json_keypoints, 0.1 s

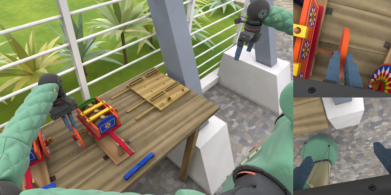R 450 -439 301, 0 0 -100, 0 -100 0, 110. L 752 364 127, -41 0 -91, 0 100 0, 9. Base. Camera 103 526 833, 54 -50 -67, -68 -73 0
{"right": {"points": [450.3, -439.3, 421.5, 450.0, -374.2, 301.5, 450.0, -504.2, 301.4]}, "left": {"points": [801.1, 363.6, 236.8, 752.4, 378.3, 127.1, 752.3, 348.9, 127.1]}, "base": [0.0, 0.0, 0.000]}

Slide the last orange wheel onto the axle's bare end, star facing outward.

{"right": {"points": [450.2, -439.5, 421.4, 450.0, -374.4, 301.4, 449.9, -504.4, 301.3]}, "left": {"points": [800.9, 356.8, 237.7, 752.3, 366.7, 128.0, 752.2, 346.7, 128.0]}}
